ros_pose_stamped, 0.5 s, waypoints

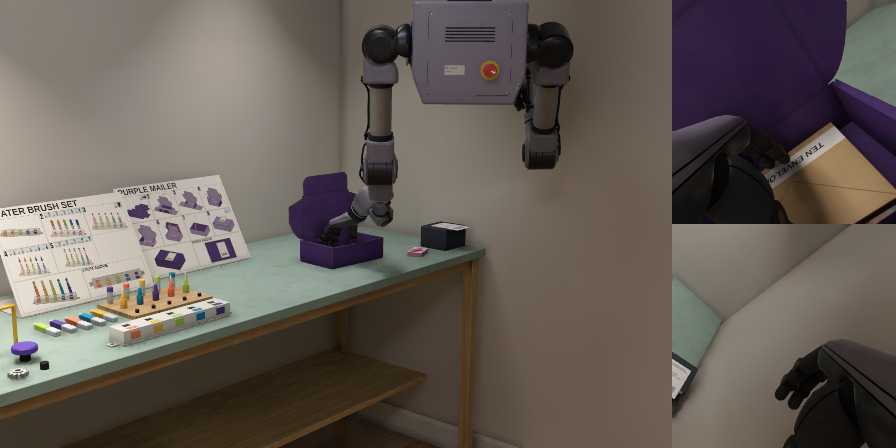R 523 -237 495, 36 -11 -92, 78 59 23, 47, tips 15 16 124, 23 77 125, 5 78 125, -14 78 121, -35 78 109. L 483 348 43, 9 10 -99, -65 -75 -14, 76, tips 15 -7 127, 25 -95 127, 5 -101 125, -16 -104 122, -39 -99 105. Base. Camera -2403 185 693, 98 6 -19, 6 -100 0
right_pose: {position: {x: 0.5229, y: -0.2368, z: 0.4946}, orientation: {x: 0.453, y: 0.870, z: 0.034, w: 0.192}}
right_gripper: {position: 0.0465}
right_thumb: {thumb_x: 0.0148, thumb_y: 0.0161, thumb_z: 0.1241}
right_index: {index_x: 0.0232, index_y: 0.0775, index_z: 0.1254}
right_middle: {middle_x: 0.0050, middle_y: 0.0777, middle_z: 0.1250}
right_ring: {ring_x: -0.0136, ring_y: 0.0780, ring_z: 0.1215}
right_little: {little_x: -0.0347, little_y: 0.0784, little_z: 0.1092}
left_pose: {position: {x: 0.4830, y: 0.3479, z: 0.0427}, orientation: {x: -0.935, y: 0.347, z: -0.025, w: 0.064}}
left_gripper: {position: 0.0757}
left_thumb: {thumb_x: 0.0153, thumb_y: -0.0073, thumb_z: 0.1272}
left_index: {index_x: 0.0248, index_y: -0.0948, index_z: 0.1273}
left_middle: {middle_x: 0.0050, middle_y: -0.1012, middle_z: 0.1254}
left_ring: {ring_x: -0.0159, ring_y: -0.1038, ring_z: 0.1225}
left_little: {little_x: -0.0391, little_y: -0.0993, little_z: 0.1047}
base: {forward: 0.0000, left: 0.0000, turn_left: 0.000}

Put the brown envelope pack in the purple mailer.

right_pose: {position: {x: 0.5230, y: -0.2369, z: 0.4946}, orientation: {x: 0.453, y: 0.870, z: 0.034, w: 0.192}}
right_gripper: {position: 0.0464}
right_thumb: {thumb_x: 0.0149, thumb_y: 0.0159, thumb_z: 0.1240}
right_index: {index_x: 0.0234, index_y: 0.0776, index_z: 0.1254}
right_ring: {ring_x: -0.0137, ring_y: 0.0781, ring_z: 0.1215}
right_little: {little_x: -0.0348, little_y: 0.0785, little_z: 0.1092}
left_pose: {position: {x: 0.4845, y: 0.3474, z: 0.0422}, orientation: {x: -0.935, y: 0.347, z: -0.025, w: 0.063}}
left_gripper: {position: 0.0548}
left_thumb: {thumb_x: 0.0155, thumb_y: -0.0209, thumb_z: 0.1260}
left_index: {index_x: 0.0242, index_y: -0.0860, index_z: 0.1278}
left_middle: {middle_x: 0.0050, middle_y: -0.0947, middle_z: 0.1259}
left_ring: {ring_x: -0.0160, ring_y: -0.1024, ring_z: 0.1229}
left_little: {little_x: -0.0381, little_y: -0.0963, little_z: 0.1057}
base: {forward: -0.0001, left: 0.0001, turn_left: 0.000}
